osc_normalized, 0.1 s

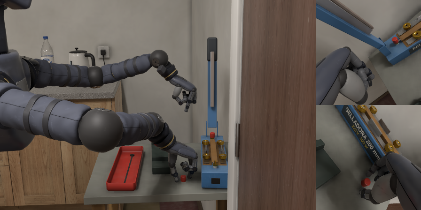R 591 -80 16, 3 1 -100, 96 27 3, 16, tips 15 25 125, 15 68 126, 6 43 74, -10 40 66, -22 39 59. L 669 239 151, 0 0 -100, -97 24 0, 0, tips 21 -44 80, 18 -47 124, 6 -43 74, -10 -40 66, -23 -38 59. Base. Camera 375 -1163 525, 13 96 -24, 99 -14 -2

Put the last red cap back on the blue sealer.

[0.000, 0.000, 0.000, 0.000, 0.000, 0.000, 0.69, 0.004, 0.014, 0.000, 0.002, -0.010, 0.000, 0.000, 0.000, 0.000, 0.000, 0.000, 0.000, 0.000, 0.000, 0.000, 0.000, 0.000, 0.000, 0.000, 0.000, 0.000, 1.00, 0.000, 0.000, 0.000, 0.000, 0.000, 0.000, 0.000, 0.000, 0.000, 0.000, 0.000, 0.000, 0.000, 0.000, 0.000, 0.000, 0.000, 0.000]
